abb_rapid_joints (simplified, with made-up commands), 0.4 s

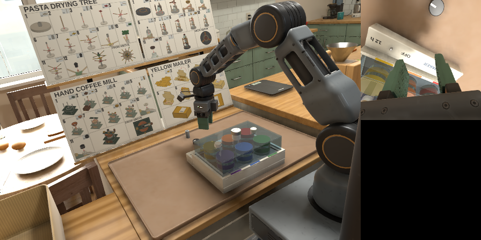R joints -8 32 93 1 53 -33, 554 76 129, 4 2 -100, 66 -75 1, 44. Torso joints 506. Base. Camera -220 528 552, 83 -38 -41, -46 -88 -13
MoveAbsJ [-8.4,31.6,93.1,1.0,52.9,-33.5], v10, fine, tool0;
g_MoveTo 43.8;
Set_torso [506.3];
Set_base [0.0,0.0,0.0];

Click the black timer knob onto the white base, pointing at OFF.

MoveAbsJ [-8.5,36.6,87.4,0.5,52.1,-16.1], v80, fine, tool0;
